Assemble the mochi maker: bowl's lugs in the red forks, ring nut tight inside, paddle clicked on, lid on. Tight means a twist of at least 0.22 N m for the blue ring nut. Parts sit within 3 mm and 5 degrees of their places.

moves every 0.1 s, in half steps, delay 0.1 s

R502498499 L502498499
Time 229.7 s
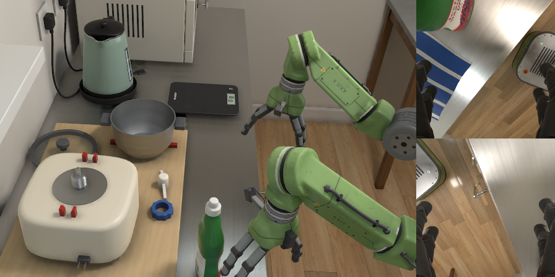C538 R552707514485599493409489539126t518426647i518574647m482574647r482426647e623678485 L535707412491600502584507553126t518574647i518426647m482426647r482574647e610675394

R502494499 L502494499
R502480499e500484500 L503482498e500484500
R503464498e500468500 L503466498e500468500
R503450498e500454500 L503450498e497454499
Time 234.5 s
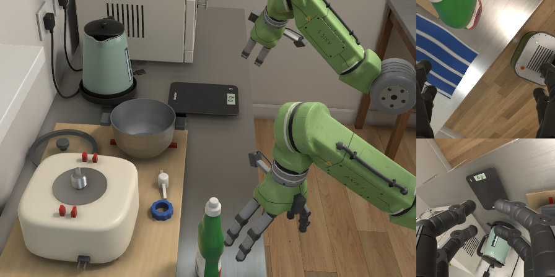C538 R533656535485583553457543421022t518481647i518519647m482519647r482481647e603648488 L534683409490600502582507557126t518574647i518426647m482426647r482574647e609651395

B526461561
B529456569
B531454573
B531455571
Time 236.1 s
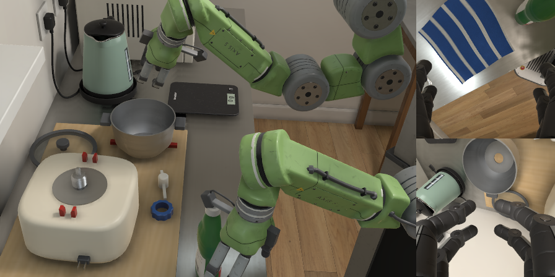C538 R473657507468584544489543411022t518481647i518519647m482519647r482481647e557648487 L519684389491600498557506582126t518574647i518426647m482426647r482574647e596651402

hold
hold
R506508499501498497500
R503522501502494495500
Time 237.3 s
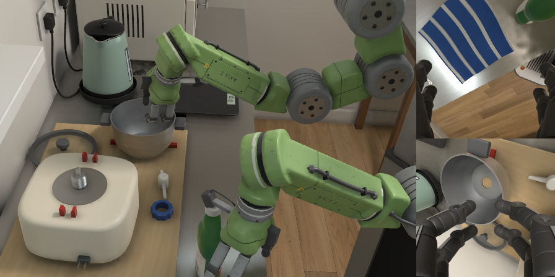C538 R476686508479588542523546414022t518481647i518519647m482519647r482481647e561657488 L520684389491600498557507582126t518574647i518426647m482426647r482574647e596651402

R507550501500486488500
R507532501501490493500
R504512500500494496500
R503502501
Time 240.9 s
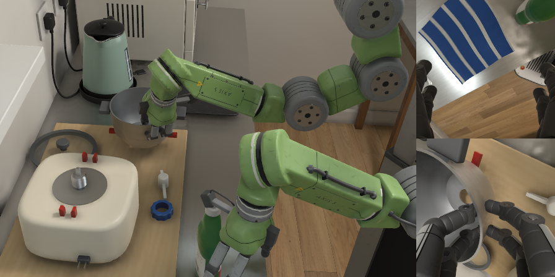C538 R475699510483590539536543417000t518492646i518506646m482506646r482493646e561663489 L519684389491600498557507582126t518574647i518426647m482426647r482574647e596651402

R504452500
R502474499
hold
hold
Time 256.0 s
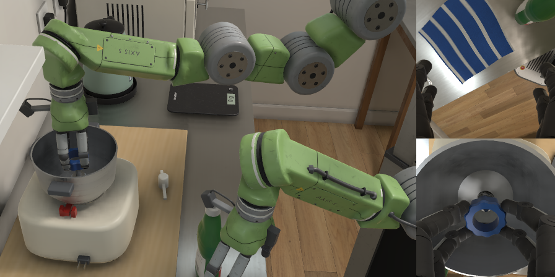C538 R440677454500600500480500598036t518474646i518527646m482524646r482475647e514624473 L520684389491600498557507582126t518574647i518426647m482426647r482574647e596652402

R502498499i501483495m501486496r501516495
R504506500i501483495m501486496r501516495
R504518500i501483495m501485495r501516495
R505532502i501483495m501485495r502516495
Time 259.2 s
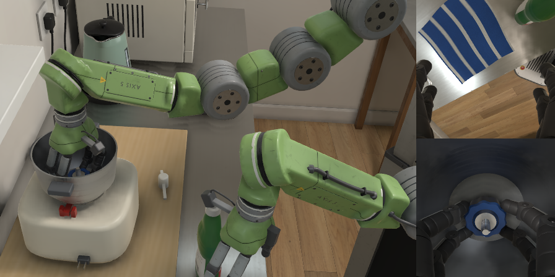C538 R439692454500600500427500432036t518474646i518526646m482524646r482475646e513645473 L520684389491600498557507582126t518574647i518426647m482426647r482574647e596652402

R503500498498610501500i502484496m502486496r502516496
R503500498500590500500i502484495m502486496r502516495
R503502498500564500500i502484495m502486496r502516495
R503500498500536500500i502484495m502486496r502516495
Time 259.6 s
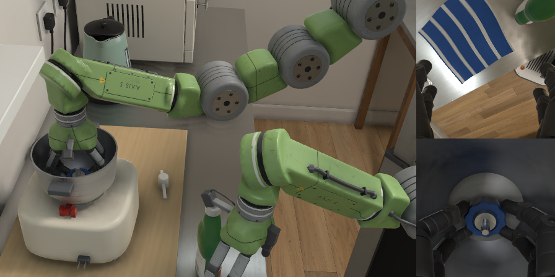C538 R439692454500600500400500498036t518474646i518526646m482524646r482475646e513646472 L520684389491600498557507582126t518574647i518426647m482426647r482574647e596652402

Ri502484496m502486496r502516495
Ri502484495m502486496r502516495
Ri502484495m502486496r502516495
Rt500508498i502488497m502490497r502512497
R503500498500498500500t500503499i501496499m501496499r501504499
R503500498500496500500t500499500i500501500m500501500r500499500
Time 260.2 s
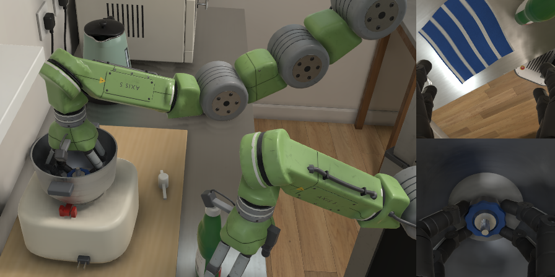C538 R439692454500600500400500505036t519474646i518526646m482524646r482474646e513646473 L520684389491600498557507582126t518574647i518426647m482426647r482574647e596652402

Rt500499500i500501500m500501500r500499500
Rt500498500i500502500m500502500r500499500
R505500497500492500500t500498500i500502500m500502500r500498500
R505498497500480500500t500495500i500505500m500506500r500495500
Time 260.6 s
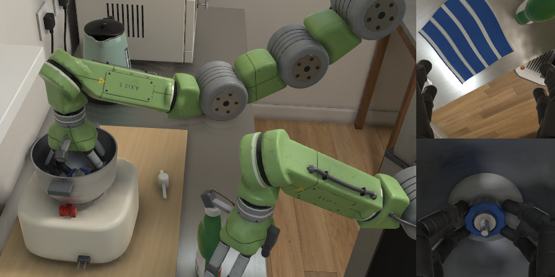C538 R439692454500600500400500503041t519472646i518528646m482526646r482472646e513646473 L519684389491600498557507582126t518574647i518426647m482426647r482574647e596652402

R504496500499450503500i500504500m500507500r500495500
R504496500499420503500m500507500r500496500
R505496502500398500500m500503500r500498500
R504496500502390499500
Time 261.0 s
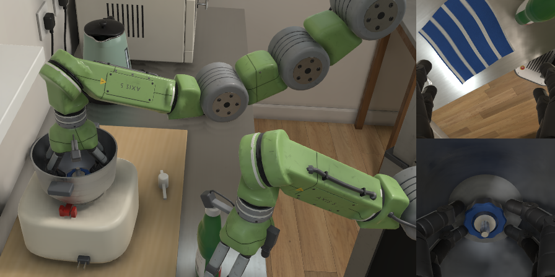C538 R440692454500600500411500453049t519467646i518532646m482534646r482467646e513646473 L519684389491600498557507582126t518574647i518426647m482426647r482574647e596652402

R503498501500388500500
R503498501500388500500
R503496501500388500500
R504496500501388502500
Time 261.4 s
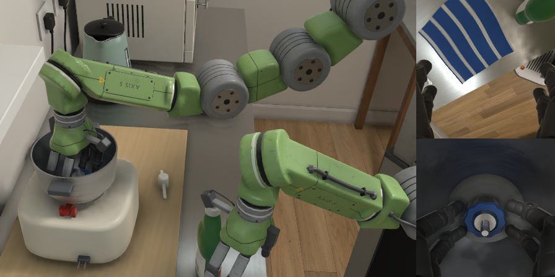C538 R439692454500600500462500408049t519467646i518532646m482534646r482467646e513645473 L519684389491600498557507582126t518574647i518426647m482426647r482574647e596652402

R504498500501388502500
R505498502500388500500
R504496500500386500500
R504498500500388500500
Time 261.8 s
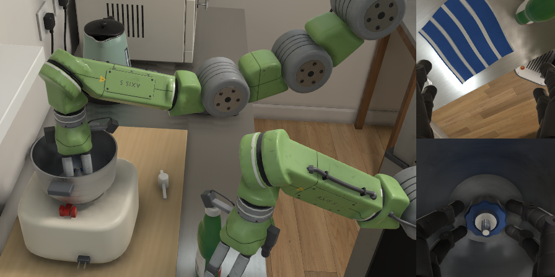C538 R439692454500600500548500412049t519467646i518532646m482534646r482467646e514643473 L519684389491600498557507582126t518574647i518426647m482426647r482574647e596652402

R504498500500386500500
R504496500500388500500
R504496500501388502500
R504496500501388502500
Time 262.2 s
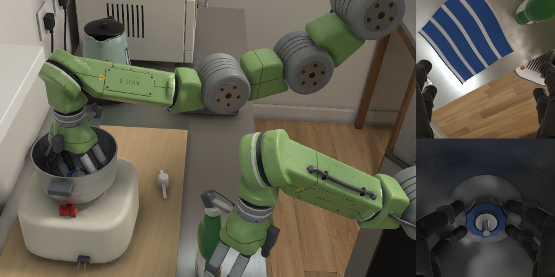C538 R439692454500600500593500464049t519467646i518532646m482534646r482467646e514642473 L519684389491600498557507582126t518574647i518426647m482426647r482574647e596652402

R504498500500388500500
R503496501500386500500
R503496501500388500500
R503498501500388500500
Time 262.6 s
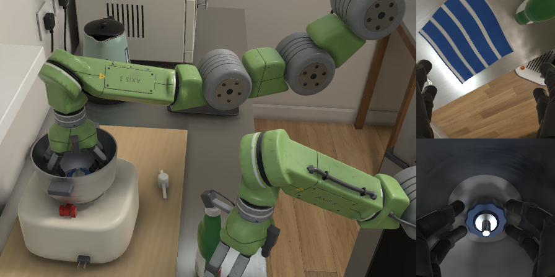C538 R439692454500600500586500550049t519467646i518532646m482534646r482467646e514638473 L519684389491600498557507582126t518574647i518426647m482426647r482574647e596652402

R504498500500388500500
R504498500499388503500
R504496500499390503500
R504496500500394500500t500502500i500498500m500498500r500503500
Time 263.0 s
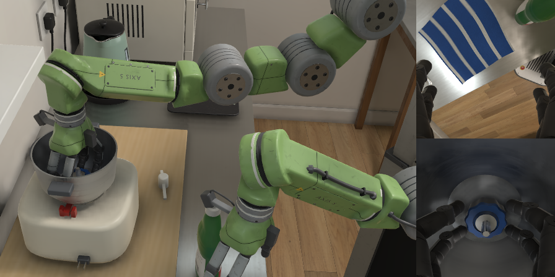C538 R439692454500600500535500594049t519467646i518532646m482534646r482467646e514636473 L519684389491600498557507582126t518574647i518426647m482426647r482574647e596652402

R504496500500416500500t500504500i500496500m500496500r500505500
R504498500500442500500
R503498501500470500500t500504500i500496500m500496500r500505500
Rt500504500i500496500m500496500r500505500
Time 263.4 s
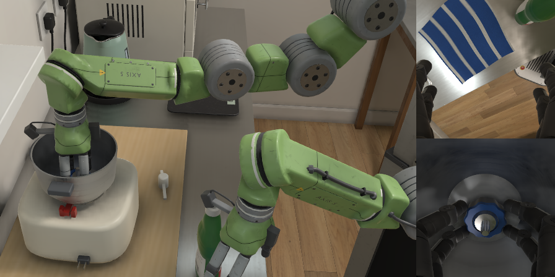C538 R439692454500600500481500598041t519471646i518529646m482530646r482471646e515633473 L519684389491600498557507582126t518574647i518426647m482426647r482574647e596652402

Ri500496500m500496500r500505500
Rt500504501i500496501m500496501r500499500
Rt500499501i500496501m500501501r500499500
Rt500502499i500496499m500496499r500506498
R505498502t500507498i500491497m500490497r500514497
Rt500509497i500490496m500488496r500515496
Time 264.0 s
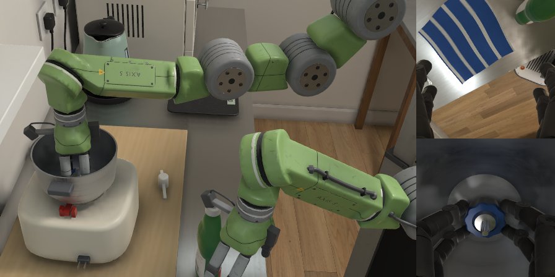C538 R439692454500600500480500598036t519473647i518525647m482527646r482472646e515633473 L520684389491600498557507582126t518574647i518426647m482426647r482574647e596652402

R505498502i500491497m500490497
R505498502t500509497i500489496m500489497r500514496
Rt499507498i500491498m500490498r500512497
Rt499508498i500489497m500489497r500514496
R505498502500510500500t499510497i500487496m500486496r500517495
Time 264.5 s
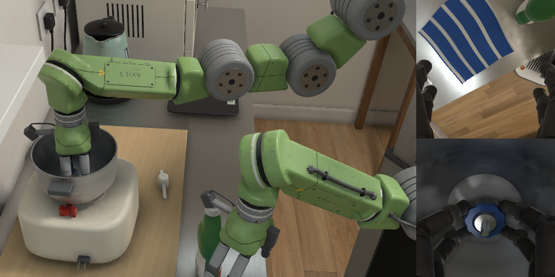C538 R439692454500600500480500598034t519474646i518524646m482526646r482474646e515634473 L519684389491600498557507582126t518574647i518426647m482426647r482574647e596652402

R505498502500528500500t500511497i500486496m500485496
R505498502500554500500
R505498502500582500500
R505498502500602500500
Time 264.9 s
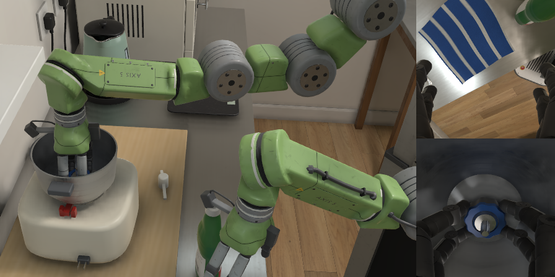C538 R439692454500600499506501600033t519475646i518524646m482526646r482474646e515635473 L519684389491600498557507582126t518574647i518426647m482426647r482574647e596652402

R505498502500608500500
R504498500500610500500
R504498500502610499500
R504498500502610499500
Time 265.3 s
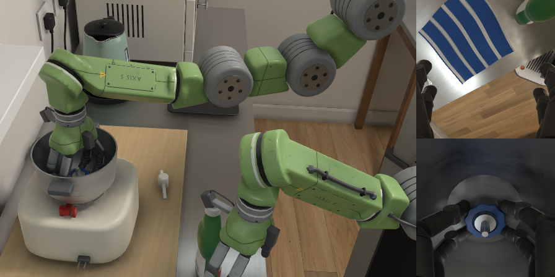C538 R439692454500600499574500568033t519475646i518524646m482526646r482474646e514639473 L519684389491600498557507582126t518574647i518426647m482426647r482574647e596652402

R504498500500608500500
R504498500500608500500
R503498501500608500500
R503498501500610500500
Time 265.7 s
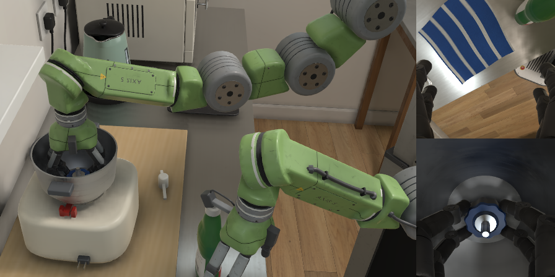C538 R440692454500600500600500498033t519475646i518524646m482526646r482474646e514641473 L519684389491600498557507582126t518574647i518426647m482426647r482574647e596652402

R503498501500610500500i500485495
R503498501500610500500
R503498501500610500500
R503498501500608500500
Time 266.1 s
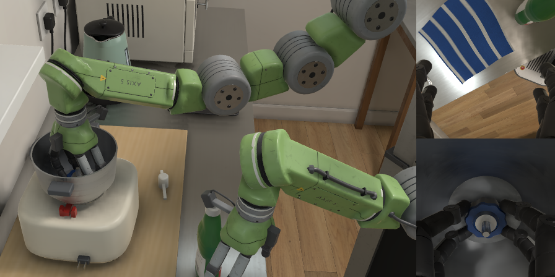C538 R440692454500600500576500435033t519475646i518525646m482526646r482475646e514643473 L520684389491600498557507582126t518574647i518426647m482426647r482574647e596652402

R503498501500608500500
R503498501500610500500
R503498501500610500500
R501498502500608500500
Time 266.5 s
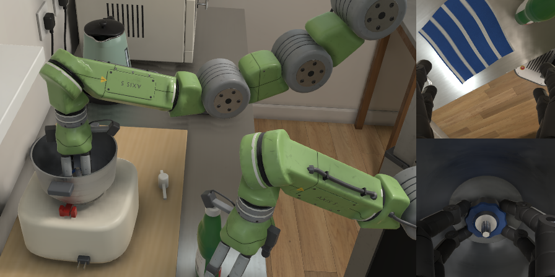C538 R440692454500600500510500400033t519475646i518525646m482526646r482475646e514645473 L520684389491600498557507582126t518574647i518426647m482426647r482574647e596652402

R501498502500608500500
R501498502500610500500
R501498502500610500500
R501498502500608500500
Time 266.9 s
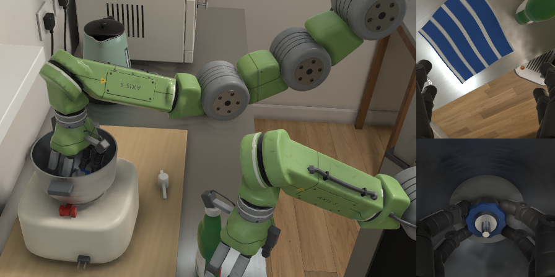C538 R440692454500600500430500428033t519475646i518524646m482526646r482475646e513646473 L520684389491600498557507582126t518574647i518426647m482426647r482574647e596652402

R502498503500608500500
R502498503500596500500
R502498503500572500500
R504498503501544502500
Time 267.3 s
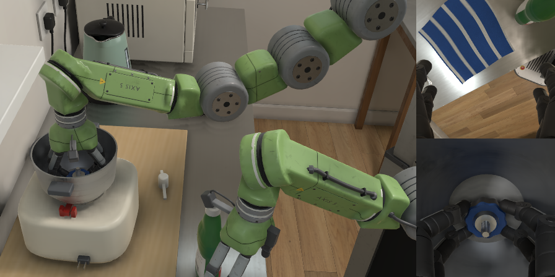C538 R440692454500600500400500491033t519475646i518524646m482526646r482475646e513646473 L519684389491600498557507582126t518574647i518426647m482426647r482574647e596652402

R504498503501520502500
hold
hold
R502496503500498500500t499508497i500488496m500489497r500512497
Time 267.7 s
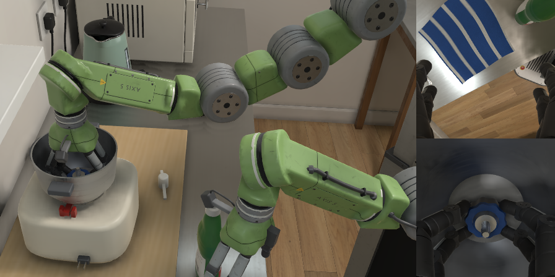C538 R440692454500600500400500505033t519475646i518524646m482526646r482475646e513647473 L519684389491600498557507582126t518574647i518426647m482426647r482574647e596652402

Rt500503499i500496499m500496499r500504499
R504496503500496500500t500499500i500501500m500501500r500499500
Rt500499500r500499500
R504496503500492500500t500499500i500502500m500502500r500499500
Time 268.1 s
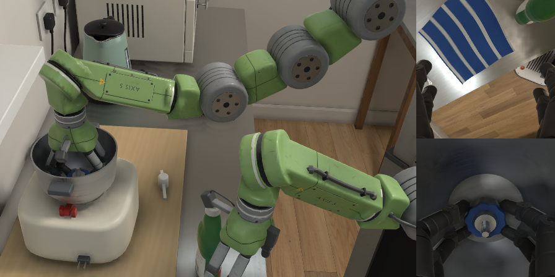C538 R440692454500600500400500503037t519473646i518526646m482528646r482473646e513647473 L519684389491600498557507582126t518574647i518426647m482426647r482574647e596652402

R504496503500480500500t500498500i500502500m500502500r500498500
R504496503500450500500t500495500i500506500m500505500r500495500
R505498502500418500500t499494500i500507500
R504498500500398500500i500505500
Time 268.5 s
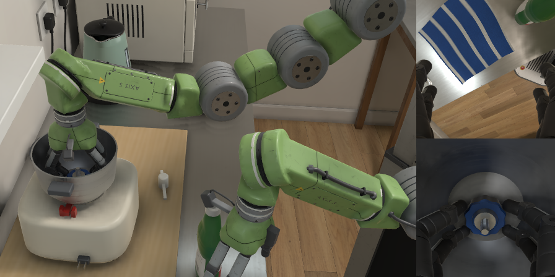C538 R439692454500600500402500480044t519470646i518530646m482530646r482470646e513646473 L519684389491600498557507582126t518574647i518426647m482426647r482574647e596652402

R503496498498392501500t499498500i500502500
R503496498500388500500
R504496500501386502500
R504498500501386502500
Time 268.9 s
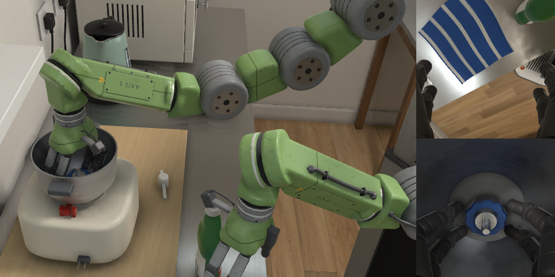C538 R439692454500600500452500412050t518467646i518533646m482532646r482468646e513645473 L519684389491600498557507582126t518574647i518426647m482426647r482574647e596652402

R504498500500388500500
R504498500500388500500
R504496500500388500500
R504496500500386500500
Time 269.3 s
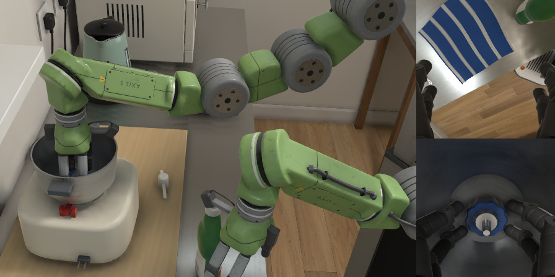C538 R439692454500600500529500404050t518467646i518533646m482533646r482467646e513644473 L519684389491600498557507582126t518574647i518426647m482426647r482574647e596652402

R504496500500386500500
R504498500501388502500
R504498500501388502500
R504496500500388500500
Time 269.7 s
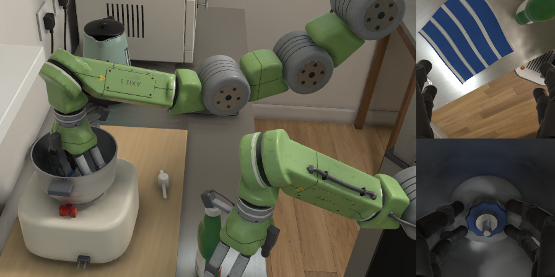C538 R439692454500600500584500446050t518467646i518533646m482533646r482467646e514643473 L519684389491600498557507582126t518574647i518426647m482426647r482574647e596652402

R504496500500386500500
R504496500500388500500
R504498500501388502500
R503496501501388502500
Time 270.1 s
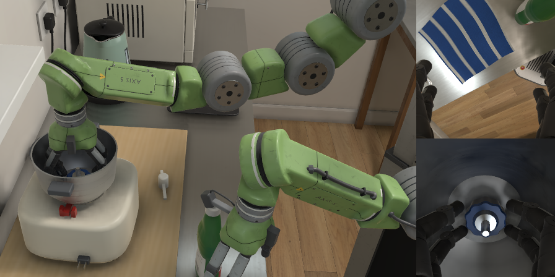C538 R439692454500600500595500532050t518467646i518533646m482533646r482467646e514640473 L519684389491600498557507582126t518574647i518426647m482426647r482574647e596652402

R504498500500386500500
R504496500500386500500
R504498500500388500500e498478501
R504498500500390500500
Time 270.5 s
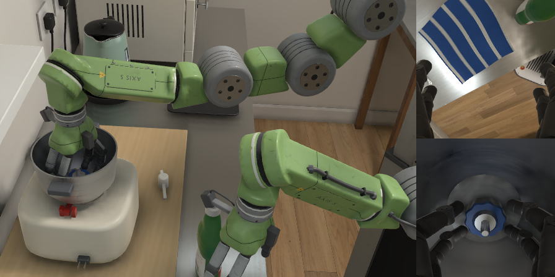C538 R440692454500600500543500590050t518467646i518533646m482533646r482467646e515636473 L519684389491600498557506582126t518574647i518426647m482426647r482574647e596651402

R504496500500394500500t500502500i500498500m500498500r500502500
R504498500498416501500t500504500i500496500m500496500r500505500
R503496501498442501500t500504500i500496500m500496500
R504498503500470500500t500504500i500496500m500496500r500505500
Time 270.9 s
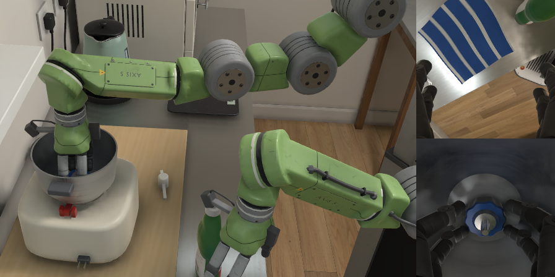C538 R440692454500600499485501599044t518470646i518530646m482530646r482471646e515634473 L519684389491600498557506582126t518574647i518426647m482426647r482574647e596651402

Rt500504500i500496500m500496500r500505500
Rt500504500i500496500m500496500r500499500
Rt500499500i500496500m500496500
R504498500501504502500t501500500i500500501m500500501r500501500
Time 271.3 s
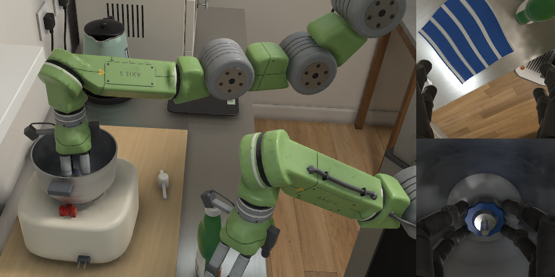C538 R440692454500600500480500598039t518472647i518527646m482527646r482471647e515633473 L519684389491600498557507582126t518574647i518426647m482426647r482574647e596651402

R504498500501520502500t500505499i500495499m500495499r500509498
R504498500500540500500t500510497i500488496m500488496r500515496
R504498500500568500500t500511498i500486496m500486496r500516496
R503498501500592500500t500508498i500490497m500490497r500512497
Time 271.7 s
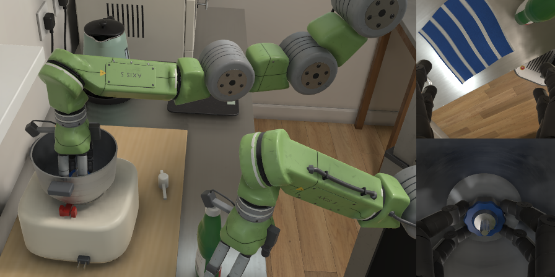C538 R440692454500600500507500600035t518474646i518525646m482525646r482473646e515635473 L519684389491600498557507582126t518574647i518426647m482426647r482574647e596651402

R503496501500606500500i500489497m500489497r500512497
R503496501500610500500t500508497i500487496m500487496r500514496
R503496501500610500500t500510497i500485496m500486496r500516496
R503496501500610500500m500485495
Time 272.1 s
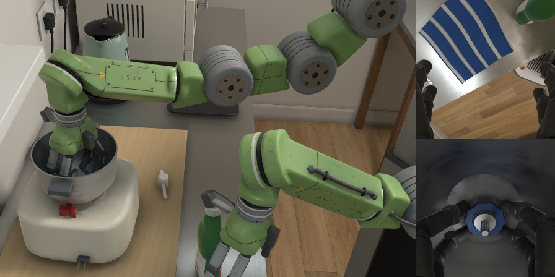C538 R440692454500600500574500568035t519474646i518525646m482525646r482474646e514638473 L520684389491600498557507582126t518574647i518426647m482426647r482574647e596651402

R503496501500608500500
R503496501500608500500i500484495
R503496501501610502500r500516495
R503496501500610500500
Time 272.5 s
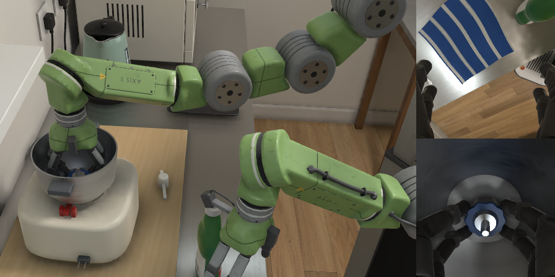C538 R440692454500600500600500497034t519475646i518525646m482525646r482474646e514641473 L519684389491600498557507582126t518574647i518426647m482426647r482574647e596651402

R503496501500610500500
R504496503500610500500
R504496503500610500500
R504496503500610500500
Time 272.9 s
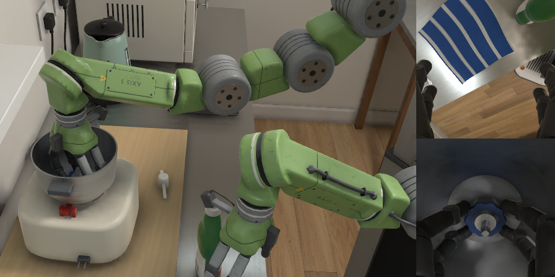C538 R440692454500600500576500435034t519475646i518525646m482525646r482474646e514642473 L519684389491600498557507582126t518574647i518426647m482426647r482574647e596651402

R504496503500608500500
R504496503500610500500
R504496503500610500500
R504496503500610500500
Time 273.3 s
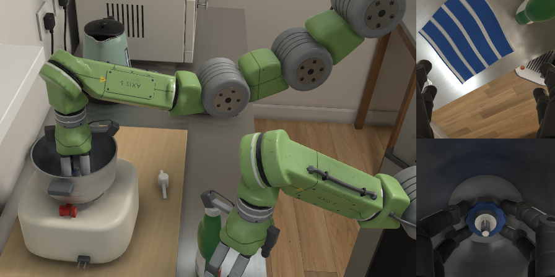C538 R440692454500600500500500400034t519475646i518525646m482525646r482475646e514644473 L519684389491600498557507582126t518574647i518426647m482426647r482574647e596651402

R504496503500610500500
R504496503500608500500
R504496503500608500500
R504496503500608500500
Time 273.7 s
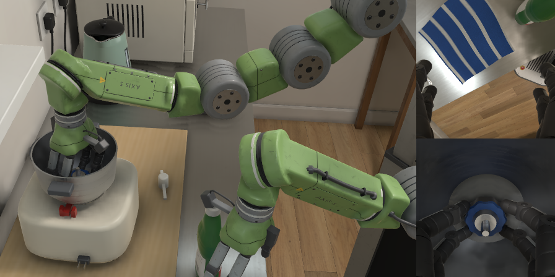C538 R440692454500600500438500422035t519475646i518525646m482525646r482474646e513645473 L519684389491600498557507582126t518574647i518426647m482426647r482574647e596651402

R504496503500608500500
R504496503500604500500
R504496503500586500500
R504496503501560502500
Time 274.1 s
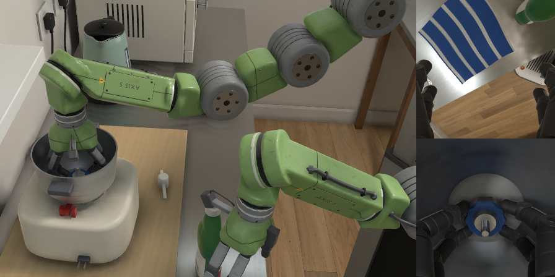C538 R440692454500600500400500491035t519475646i518525646m482525646r482474646e513646473 L519684389491600498557507582126t518574647i518426647m482426647r482574647e596651402

R504496503501532502500
hold
hold
hold
